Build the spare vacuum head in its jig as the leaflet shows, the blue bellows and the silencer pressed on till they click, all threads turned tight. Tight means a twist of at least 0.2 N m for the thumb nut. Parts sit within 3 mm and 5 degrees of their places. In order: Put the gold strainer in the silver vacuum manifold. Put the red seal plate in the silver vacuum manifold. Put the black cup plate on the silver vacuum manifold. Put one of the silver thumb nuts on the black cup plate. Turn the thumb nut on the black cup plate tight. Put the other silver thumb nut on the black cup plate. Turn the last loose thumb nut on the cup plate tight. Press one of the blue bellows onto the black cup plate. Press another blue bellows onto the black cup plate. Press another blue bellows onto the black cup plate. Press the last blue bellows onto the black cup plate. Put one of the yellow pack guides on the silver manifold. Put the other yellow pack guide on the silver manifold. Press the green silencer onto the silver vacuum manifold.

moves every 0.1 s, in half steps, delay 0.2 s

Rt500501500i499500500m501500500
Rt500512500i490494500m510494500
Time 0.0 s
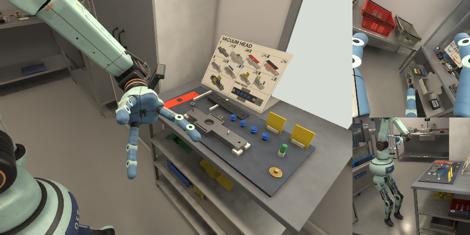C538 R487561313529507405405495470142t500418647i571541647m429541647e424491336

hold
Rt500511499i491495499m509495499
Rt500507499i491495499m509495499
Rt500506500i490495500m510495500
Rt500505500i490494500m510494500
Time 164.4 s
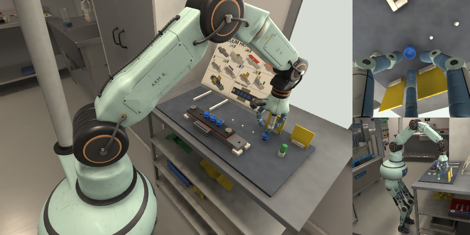C538 R589627399500600500537500593033t500475646i521513646m478513646e519521370

hold
R497514501
R496528500500498500500
R498536499
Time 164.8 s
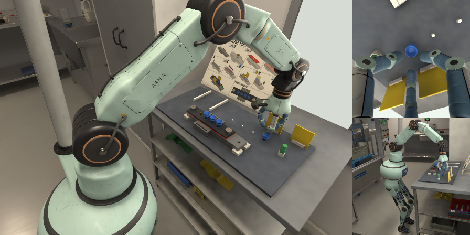C538 R590627399501600500537500593033t500475646i521513646m478513646e520521370

R498536499
R498534499
R500526500
R500518500
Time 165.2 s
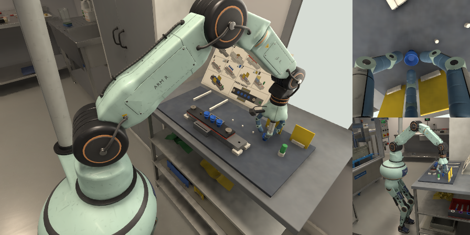C538 R589635399500600500536500593033t500475646i521513646m478513646e521524371

R500510500
R500504500
hold
Rt500504500i497498500m504498500
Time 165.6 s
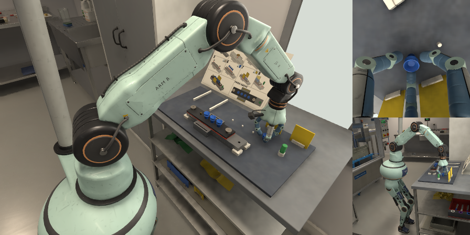C538 R589638399501600500536500593033t500475646i521513646m478513646e523526371

hold
Rt500504500
Rt500504500i497498500m504498500
Rt500504500i497498500m504498500
Rt500504500m504498500
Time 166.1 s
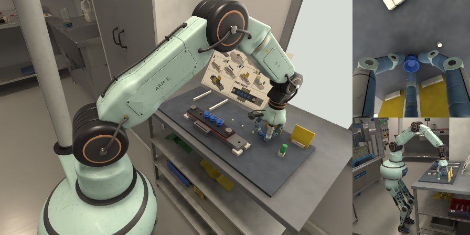C538 R589639399501600500536500593026t500480646i518511646m482511646e523526371

Rt500500499i500499500m500499500
Rt500507496i490494495m510494494
Rt500515492i481489489m519488488
Rt500521489i475486483m525485482
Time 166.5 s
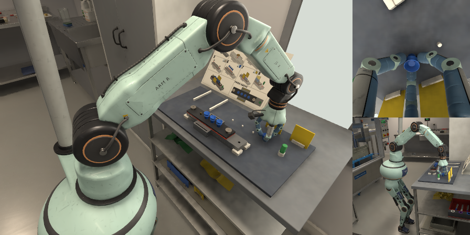C538 R589638399501600500536500593023t500481646i517510646m483510647e523526371

Rt500520490m524486484
Rt500519490i476487484
hold
hold
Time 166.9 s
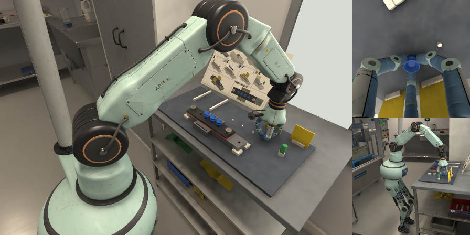C538 R589639399501600500536500593018t500483645i516509645m485509645e523526371

R500494500
R500488500
R500480500
R496474502
R477466512
